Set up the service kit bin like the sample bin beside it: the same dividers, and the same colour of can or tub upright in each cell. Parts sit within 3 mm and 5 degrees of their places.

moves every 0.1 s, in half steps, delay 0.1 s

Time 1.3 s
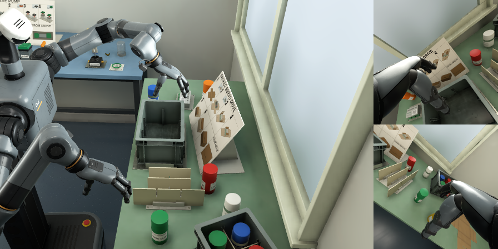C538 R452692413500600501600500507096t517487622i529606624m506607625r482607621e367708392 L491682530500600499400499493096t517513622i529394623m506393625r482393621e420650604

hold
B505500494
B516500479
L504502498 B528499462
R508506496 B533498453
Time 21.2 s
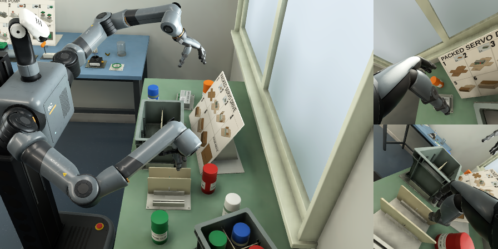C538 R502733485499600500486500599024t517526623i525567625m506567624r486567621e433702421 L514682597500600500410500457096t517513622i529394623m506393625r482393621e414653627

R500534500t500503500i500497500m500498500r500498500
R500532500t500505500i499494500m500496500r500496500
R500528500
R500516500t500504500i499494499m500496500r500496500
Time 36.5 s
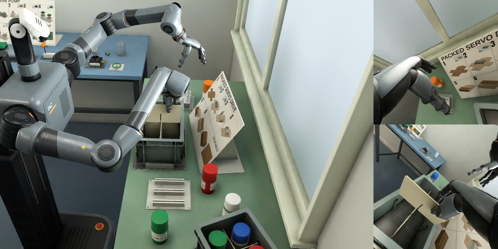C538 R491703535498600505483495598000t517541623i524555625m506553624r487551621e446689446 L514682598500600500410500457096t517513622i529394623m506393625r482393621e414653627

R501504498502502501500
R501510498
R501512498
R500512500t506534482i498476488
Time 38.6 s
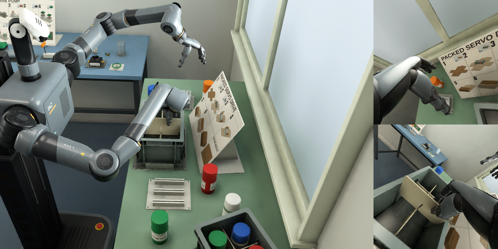C538 R491721535497600506484494599000t517541623i524555625m506553624r487550621e443697443 L514682597500600500410500457096t517513622i529394623m506393625r482393621e414653627

R499568502
R500564500
R500550500
R500534500
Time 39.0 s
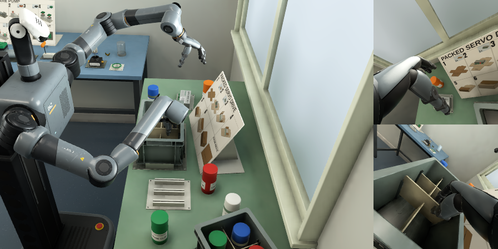C538 R491736535497600506485493599000t517541623i524555625m506553624r487550621e440704443 L514682597500600500410500457096t517513622i529394623m506393625r482393621e414653627

R500522500
R500512500
Rt504526488i498481492m500495498r500495497
R500500500t501509497i499494498m500498499r500498499
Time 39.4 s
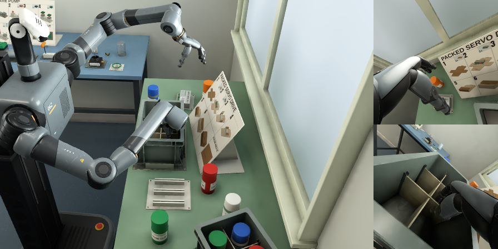C538 R491741535497600506485493599000t517541623i524555625m506553624r487551621e439706444 L514682597500600500410500457096t517513622i529394623m506393625r482393621e414653627

Rt500499500i500501500m500501500r500501500
Rt500499500r500501500
Rt500499500i500502500m500502500r500502500
Rt500499500i500502500m500503500r500503500
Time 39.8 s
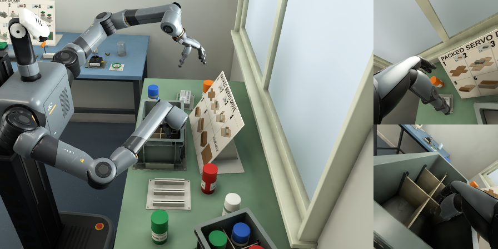C538 R491741535497600506485493599000t517539624i524557625m506554624r487552621e439706443 L514682597500600500410500457096t517513622i529394623m506393625r482393621e414653627

Rt500495499i500505499m500506500r499507500
R500498500t500488499i501509499m500511500r499508499
Rt500489500r499512500
hold
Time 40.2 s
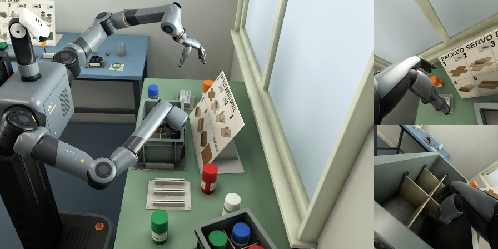C538 R491741535497600506485493599016t517531623i525564625m506564624r486560620e439706443 L514682597500600500410500457096t517513622i529394623m506393625r482393621e414653627

hold
R500480500
R500458500
R499434497
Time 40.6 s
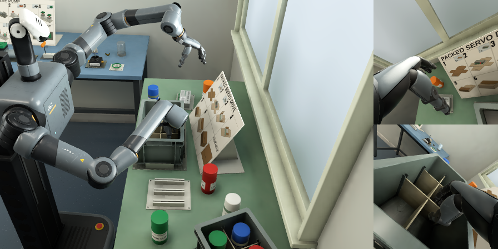C538 R491738535497600506485493599024t517526623i525567625m506567624r486567621e440706443 L514682597500600500410500457096t517513622i529394623m506393625r482393621e414653627

R499418497
R501412498
R500418500
R500434500
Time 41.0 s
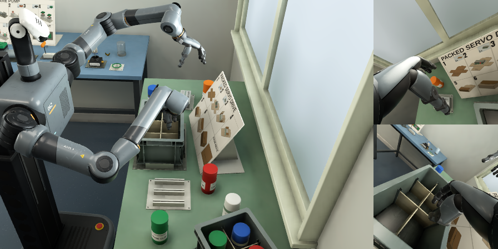C538 R491720535497600506485493599024t517526623i525567625m506567624r486567621e442699443 L514682597500600500410500457096t517513622i529394623m506393625r482393621e414653627

R500456500e510472502
R500478500
hold
hold
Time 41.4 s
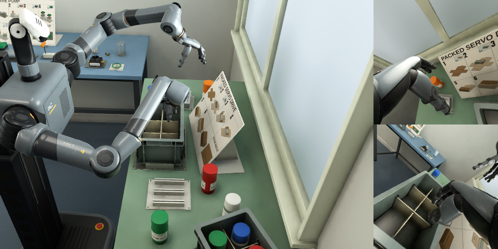C538 R491712535497600506485493599024t517526623i525567625m506567624r486567621e444693444 L514682598500600500410500457096t517513622i529394623m506393625r482393621e414653627

hold
Rt500499501i500502501
Rt500491502i501511503m500493496r500495498
Rt499478502i502524502m500482479r501480485
Rt500468499i503531499m500480464r502474467
Rt500471496i502525496m500488462r501481457
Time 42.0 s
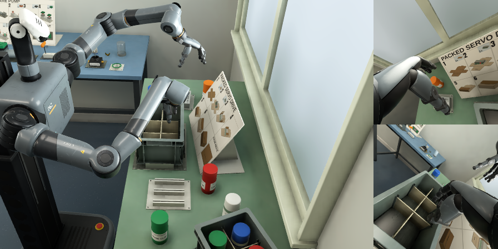C538 R491712535497600506485493599036t517516626i526580627m506557616r486558616e444693444 L514682597500600500410500457096t517513622i529394623m506393625r482393621e414653627

Rm500495474r500494464
Rm500499489
Rm500499495
Rr500500498
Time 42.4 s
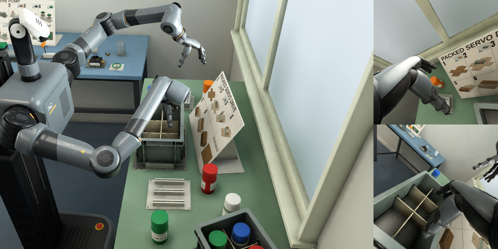C538 R491712535497600507485493599068t517488622i529601625m506544577r487540569e444693444 L514682597500600500410500457096t517513622i529394623m506393625r482393621e414653627

Rt500504501i500501499
R507500488498502499500t500511502i499496500
R521504472498506499500i499491500
R537506453498512499500t500507501
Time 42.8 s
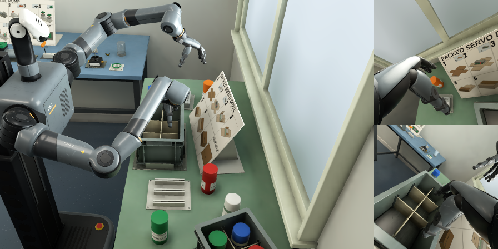C538 R492712534497600506486494599062t517492623i528597626m506544575r487540567e444693443 L514682598500600500410500457096t517513622i529394623m506393625r482393621e414653627

R549508436498516499500t500505500
R557510427498518499500t500504500i500501499
R562512422497520501500t500504500i500499500
R562512422497520501500t500499500i500502500
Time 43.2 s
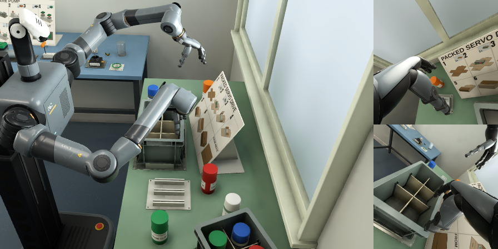C538 R500713523499600505495495600051t517500624i528591626m506544575r487540567e443693438 L514682597500600500410500457096t517513622i529394623m506393625r482393621e414653627

R561512424496520498500t500503500i500498500
R561510424496520498500t500511500i499490500m500500497r500500497
R559510423496520498500t501519500i499482500
R559510423496520498500t500497500i500503500m500500501r500500501
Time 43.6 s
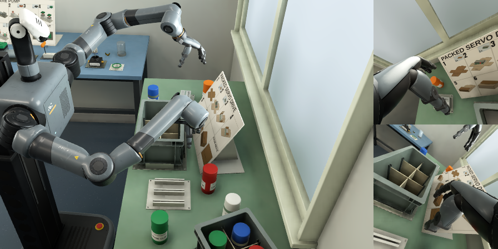C538 R516716503499600503512497599044t517505624i527588626m506544574r487540566e442692434 L514682597500600500410500457096t517513622i529394623m506393625r482393621e414653627

R560512426498520499500
R555510432498518499500
R546508443496516498500i500503499
R532506459496512498500
